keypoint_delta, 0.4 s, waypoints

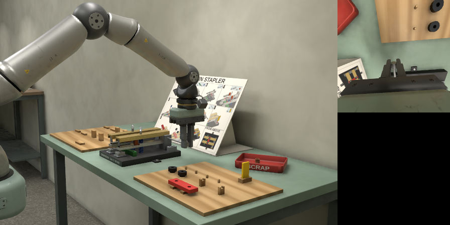R 60 309 1285, 0 100 -1, -82 0 -58, 14. Base. Camera 373, 0 16 99, 100 0 0

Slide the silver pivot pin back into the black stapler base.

R475500535488500492511500509
